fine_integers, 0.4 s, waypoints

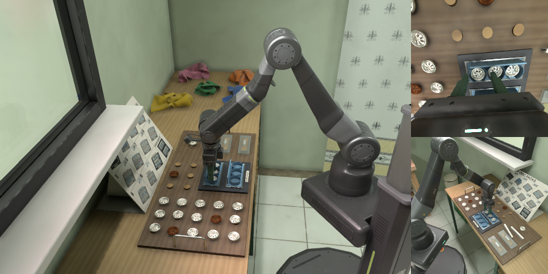R 356 408 62, 0 0 -100, 82 -57 0, 52. Base. Camera -664 884 938, 77 -35 -53, -44 -90 -5
35614,40791,6223,27855,14505,-20,5161,0,0,0

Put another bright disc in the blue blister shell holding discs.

42214,39335,8434,27851,14491,-27,5162,6,5,-3
